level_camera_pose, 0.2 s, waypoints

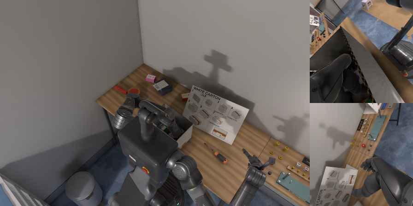R 476 1140 534, -16 36 92, 73 67 -14, 76, tips 15 1 125, 21 92 125, 4 92 125, -12 93 122, -28 93 108. L 72 1399 799, -19 97 18, -69 -26 67, 66, tips 15 -6 124, 21 -87 126, 3 -87 125, -13 -88 122, -28 -88 109. Base. Camera 2273, -3 78 62, 100 3 0
R619785383484536592573567486076t500500500i500500500m500500500r500500500l500500500 L518850450481597518431474567066t500500500i500500500m500500500r500500500l500500500 B500500500

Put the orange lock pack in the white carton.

R619785383484536592572567486076t500501500l500501500 L519838450481597518431474567070t500503500i500497500m501497500r500497500l500496499
